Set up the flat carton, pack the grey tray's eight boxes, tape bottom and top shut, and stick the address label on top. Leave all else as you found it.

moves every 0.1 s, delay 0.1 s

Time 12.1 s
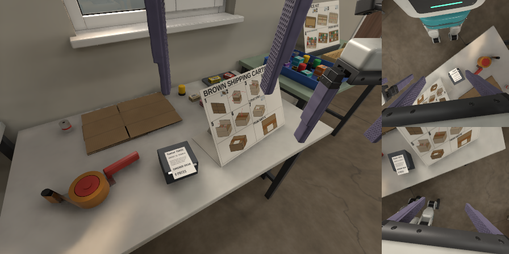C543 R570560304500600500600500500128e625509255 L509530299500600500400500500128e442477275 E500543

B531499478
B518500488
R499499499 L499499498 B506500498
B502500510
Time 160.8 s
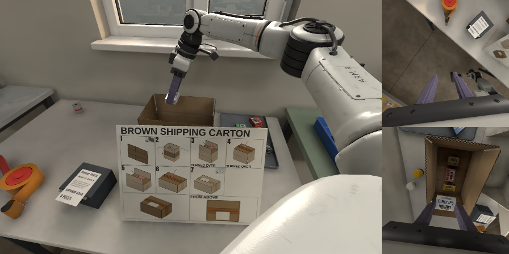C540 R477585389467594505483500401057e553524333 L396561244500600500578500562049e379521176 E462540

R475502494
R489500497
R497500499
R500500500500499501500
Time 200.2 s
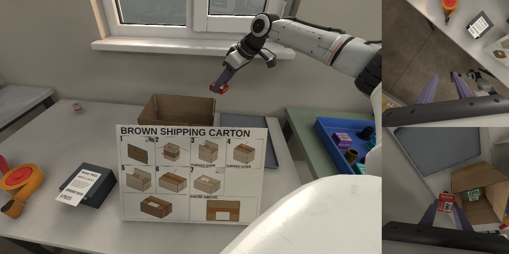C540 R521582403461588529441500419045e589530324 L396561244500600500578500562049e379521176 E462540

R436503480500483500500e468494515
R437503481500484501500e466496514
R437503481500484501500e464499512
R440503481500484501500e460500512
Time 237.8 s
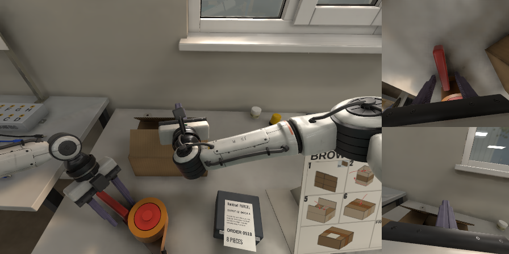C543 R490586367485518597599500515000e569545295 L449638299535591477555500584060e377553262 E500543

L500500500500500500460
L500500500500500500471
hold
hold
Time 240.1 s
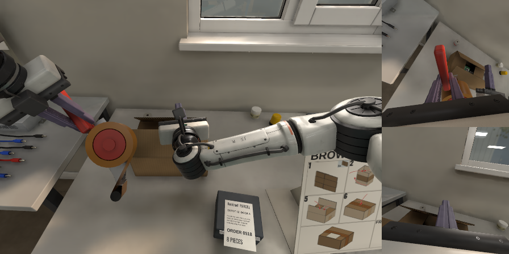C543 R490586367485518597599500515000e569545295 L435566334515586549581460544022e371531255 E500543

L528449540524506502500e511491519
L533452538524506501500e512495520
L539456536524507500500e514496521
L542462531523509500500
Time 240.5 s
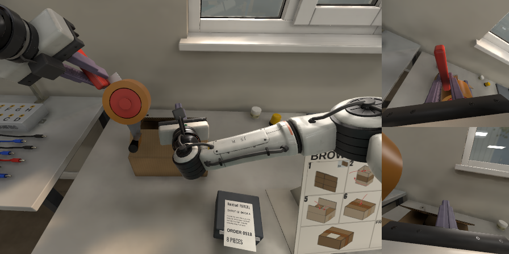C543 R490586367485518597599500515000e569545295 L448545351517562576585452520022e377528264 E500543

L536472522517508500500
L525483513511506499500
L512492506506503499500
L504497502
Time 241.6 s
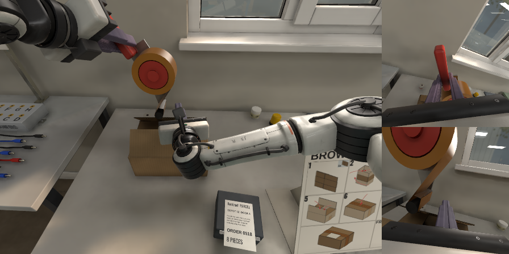C543 R490586367485518597599500515000e569545295 L462534360525544586587450500022e381528270 E500543

hold
L500499500
hold
R500502500 L506499500501500501500
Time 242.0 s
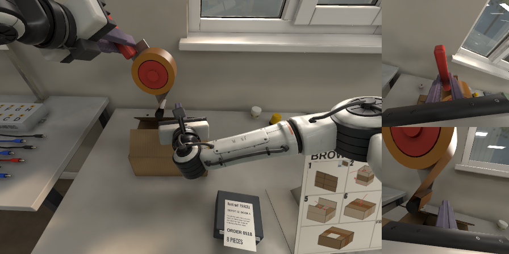C543 R490586367485518597599500515000e569545295 L462534360526543586586450500022e380528269 E500543

R500504499 L516499499502500502500
R501508498501500500500 L530500499502500504500
R502511498502500501500 L543500499502499506500
R501513499 L550501500503499507500
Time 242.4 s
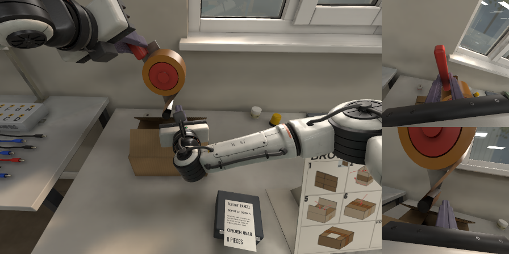C543 R490590367485516598599500515000e569548295 L476535360521542588591458499022e390526279 E500543

R501514499501500500500 L553500499503499508500
R500514497501500500500 L551501499503499508500
R501514495502500500500 L551503499502500508500
R501517494 L550506500501500508500
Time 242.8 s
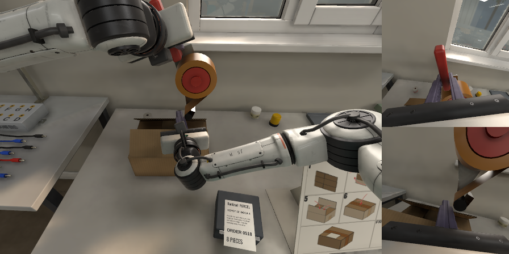C543 R490596365485513598599500515000e568552294 L499536360513542590596471499022e413521292 E500543

R501517494 L550509500501500508500
R500520491 L549513499501501508500e552491508
R500520491 L545516499500501508500e548494504
R500518492 L539520499500501508500e545502502
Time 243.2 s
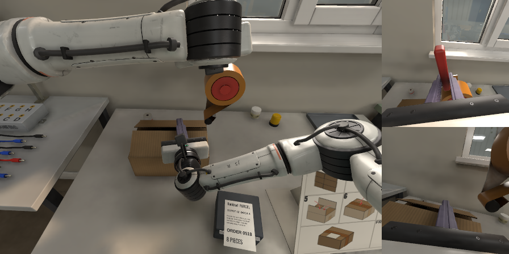C543 R490601363485513598599500515000e566556293 L517542360508542590599483499022e437518295 E500543

R500518493 L534525499500501508500e540509501
R500518494 L528530499500501507500e534513500
R500518496 L520535499500501506500e526514499
R500518497 L513539500500501505500
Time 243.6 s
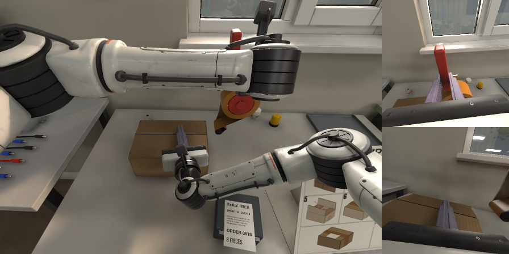C543 R490607361485513598599500515000e565560292 L530555359503542591600495499022e453523295 E500543

R500517498 L509540500499500504500
R500514498 L505538500499500502500
R500514498 L500535500
Re499499500 L497530501
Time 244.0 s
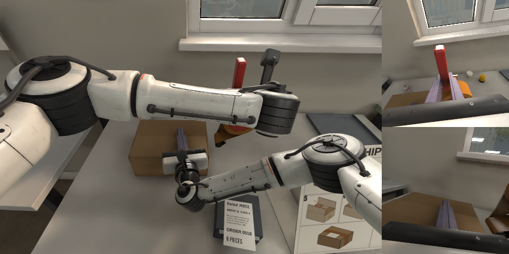C543 R490609362485511598599500515000e564562292 L533571359502542591600499499022e457531296 E500543

L497522501
L499513501500500500500
L499506501
hold
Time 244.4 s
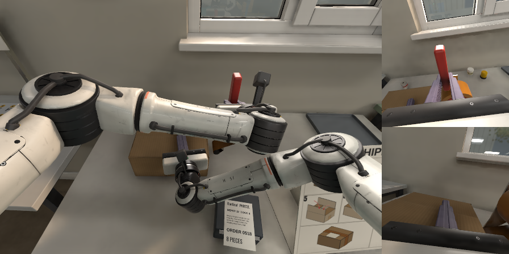C543 R490609362485510598599500515000e563562292 L532578359502542591600499499022e457535296 E500543

R500514498495499499500
hold
L500499501500500500500
L497499501
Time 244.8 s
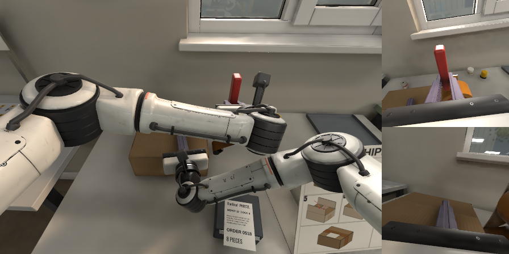C543 R490609362485510598599500515000e564562292 L532578359502542591600499499022e457535296 E500543

L492500501
L486500502500500500500
L484499502
L484499502
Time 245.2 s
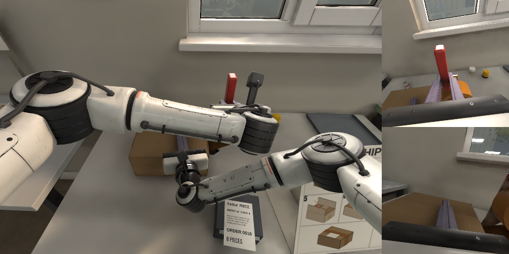C543 R490609362485510598599500515000e564562292 L527578359502542591600499498022e452534297 E500543

L485499501
L486496502
L489491503500499502500
L491484502500499502500
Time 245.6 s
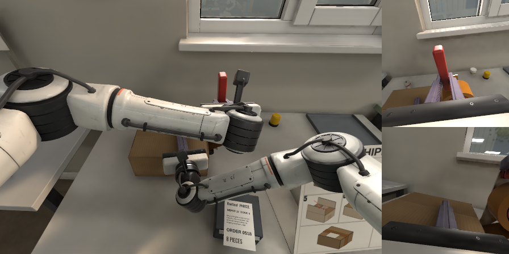C543 R490609362485510598599500515000e564562292 L523575359504543590600495498023e446533297 E500543

L491479502500499501500
L492479502500499501500
L494481502500499501500
L496482502500499500500
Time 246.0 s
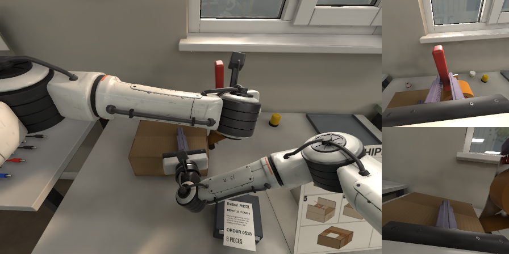C543 R490609362485510598599500515000e564562292 L521566359505543590600492498023e443529297 E500543

L497484502500499499500
L496486502501500498500
L491490502500500497500
L488493502500500496500
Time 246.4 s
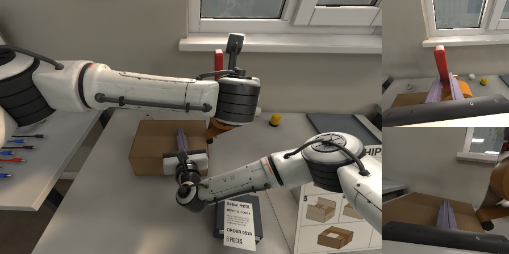C543 R490609362485510598599500515000e564562292 L518561359507543590599488498022e440527297 E500543

L487498501500500496500
L486502501500500496500
L485504502500500496500
L485505502500499496500
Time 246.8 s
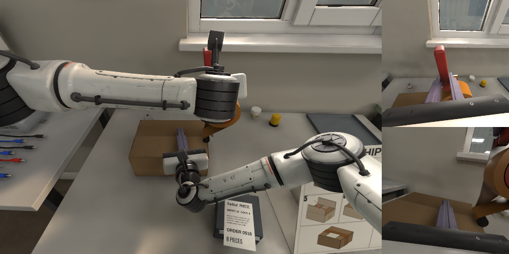C543 R490609362485510598599500516000e564562292 L512561360509542590598482498022e432528297 E500543

L485507501500499497500
L485508501499500496500e481501497
L482509502499500496500e478502496
R501510499 L479510502499500496500
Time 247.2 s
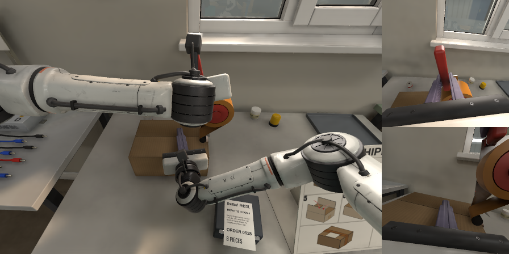C543 R490609361484510598599500516000e564562292 L505561360513540591597474498022e423529296 E500543

R501504499 L479510502498500497500
R502498495494500499500 L477511502498499497500
R504490487493500499500 L475512501499499496500
R506486474490500498500 L471512501499500495500
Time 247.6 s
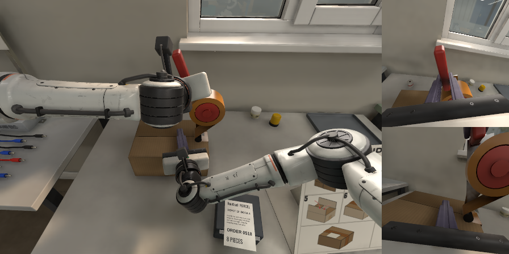C543 R491606356484519597599500516000e567558293 L496562360517538591593464498022e411531292 E500543

R508489461486500498500 L467513501498500495500
R517493465482501499500 L461514501498500495500
R529498482479501500500e536475498 L455514501498500495500
R537500497478501502500e547472493 L450515501498499495500
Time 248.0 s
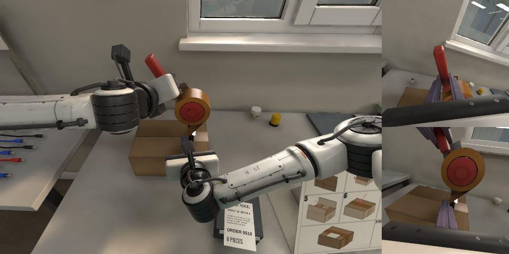C543 R501604344485545588599504515000e579550293 L479564360523536590587452498023e393536282 E500543

R541502505477501504500e550473487 L447515501499499495500
R542502507477501504500e549473483 L446515500499500495500
R542501507477501504500e542473481 L445515500498500495500
R533505508481501504500e530481484 L446514501498499496500
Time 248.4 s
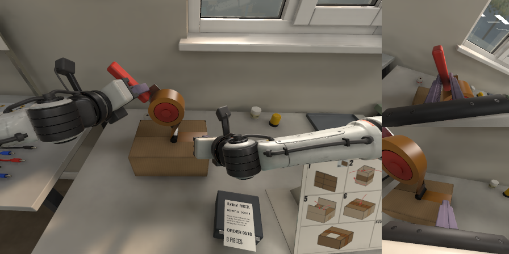C543 R517604346483569571599513511000e600538286 L459567360527533590581441497023e375539263 E500543

R520513513488501503500e514492492 L449513502499499497500
R509521517494500501500 L452513502499499497500
R502525519498500500500 L453513501498499498500
R499525519 L454512501498499498500
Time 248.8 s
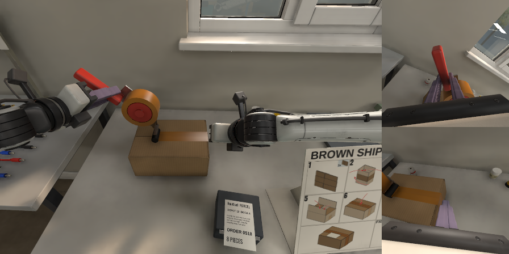C543 R522612353481576562598517509000e602538284 L438569361531531590575433498023e367538246 E500543

R497524517 L456511501499499498500
R495517512 L462510501499499499500
R493508506 L470509501499499500500
R493502502 L476508500499499499500
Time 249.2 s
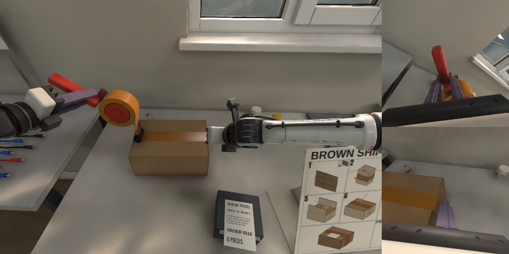C543 R520619359481576562598517509000e597542287 L423572361533529590570428498023e364538236 E500543

R495500500 L479509500499499499500
L482510501499499498500
L488511501500500496500
L491507501501500495500
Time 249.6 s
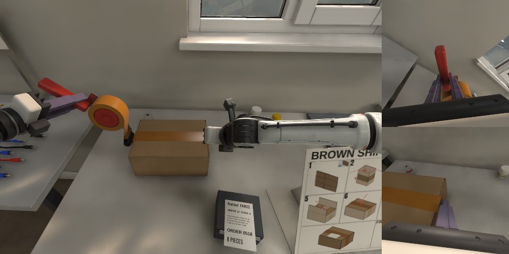C543 R519619358481576563598517509000e596542287 L415575361534528590566425499022e363538233 E500543

L494510499500500495500
L496508500500500494500
L499509500500500493500
L501508501500500492500
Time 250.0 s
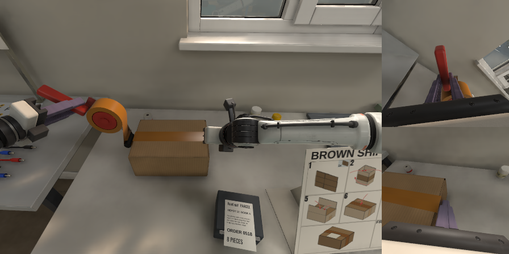C543 R519619358481576563598517509000e596542287 L413582361536525590559419499022e364544232 E500543

L502507501500499492500
L502509501500500492500
L503514501500500493500
L503517501500500493500
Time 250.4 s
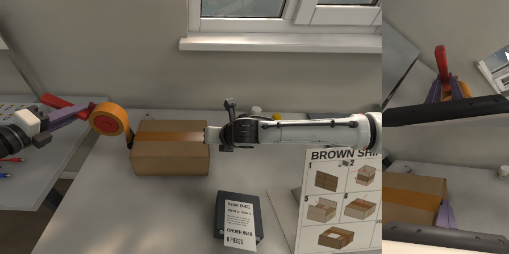C543 R519619359481576563598517509000e597542287 L412587361536524590554416500022e365552231 E500543

L503517501
L507508500501501498500
L512495500501501503500
L517487501500502507500
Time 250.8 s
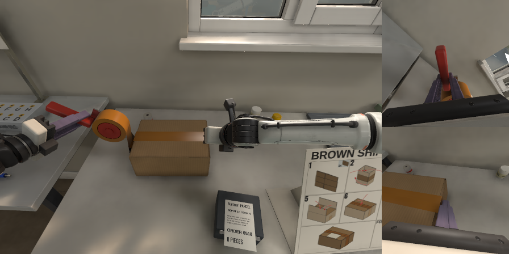C543 R519619358481576563598517509000e597542287 L414591361535524590557418500023e366556231 E500543

L516485501500502508500
L514485501501501507500
L516484501501500509500
L521482501500500514500
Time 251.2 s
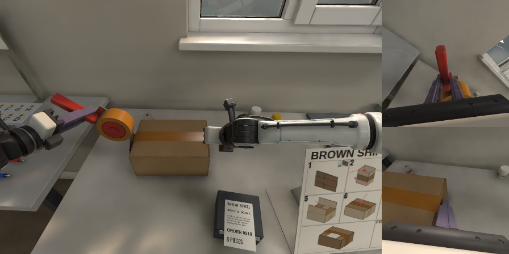C543 R519619359481576563598517509000e596542287 L420586361531530590570428499022e365546236 E500543

L521483500500501514500e502485515
L515489499500501509500e502492510
L508493500501501502500
L503497500501501499500
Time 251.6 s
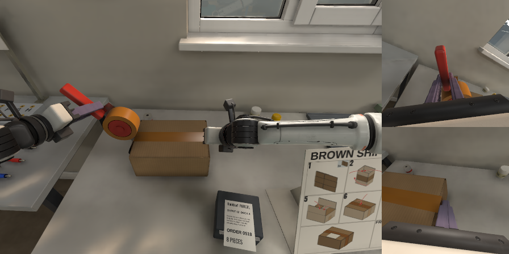C543 R519619359481576563598517509000e596543287 L426582361526535590582442499022e365543240 E500543

hold
hold
R504499500 L495494500500500498500
R510495499 L488489500
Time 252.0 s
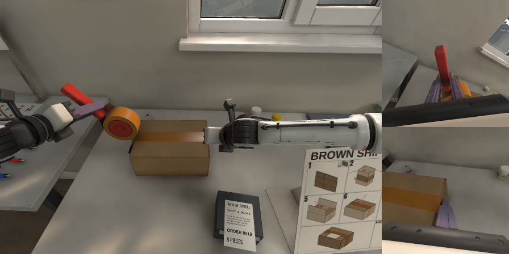C543 R520619358481576563598517509000e597542287 L426582360526535590581442499022e365542240 E500543

R516485496 L481478500
R518475492 L479466500500499497500
R517467488 L482456501500499493500
R515464486499500499510 L488456501499498490500
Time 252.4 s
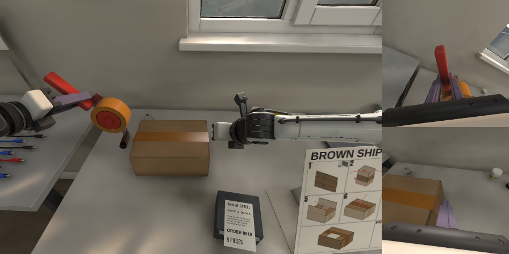C543 R527609355481575563598517509000e605537282 L418569361528535590578438500022e363537234 E500543

R514468487497501498500 L493467502495495485500
R514475489495502497518 L497481503491492480500
R513480490494501496500 L501493505488490476500
R513483489493501495509 L503499505486489474500
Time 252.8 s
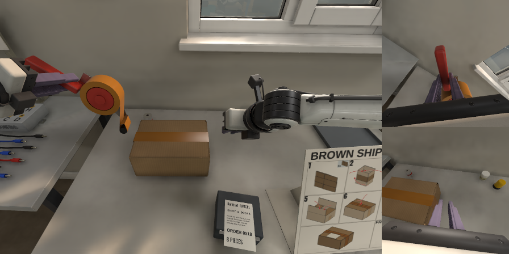C543 R533597350485580558599514507018e609528279 L416560362528538588558420516022e364535235 E500543

R514485488493500495500 L506500503485489474500
R514485488494500495508 L507499502485489474500
R514486488494499495500 L509499502485489475500
R513486487493499496508 L511500502484489475500
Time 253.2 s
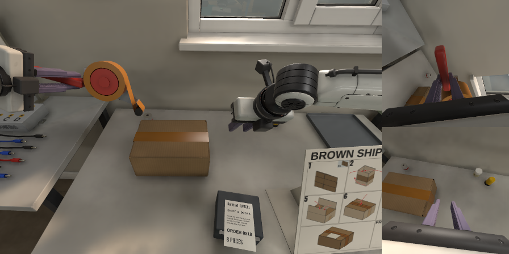C543 R539591345491586550600507506035e611523276 L419560364530548583520412543022e365535241 E500543

R513486487493499496500 L513500501483488475500
R514486487494499496507e501495497 L514499500483488476500e505495516
R514487486494499496500e504489493 L516498500483488477500
R514488485494499497500e505486491 L516498499482487478500
